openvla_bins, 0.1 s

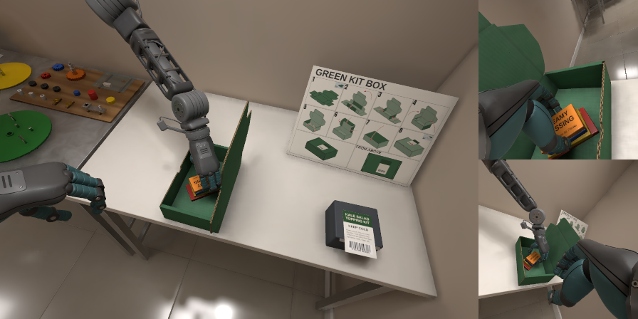R -262 75 384, 7 53 85, 80 -54 27, 30, tips 15 24 125, 21 69 125, 4 70 125, -12 70 121. L -105 63 700, -6 61 79, -43 -73 53, 45, tips 14 -13 124, 21 -74 126, 4 -74 125, -13 -74 122. Base. Camera 1455, 7 -61 -79

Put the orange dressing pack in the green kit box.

128 128 128 128 128 128 77 128 128 128 128 128 128 128 128 128 128 128 128 128 128 128 128 128 128 126 128 132 128 128 125 128 128 125 128 128 125 128 128 128 128
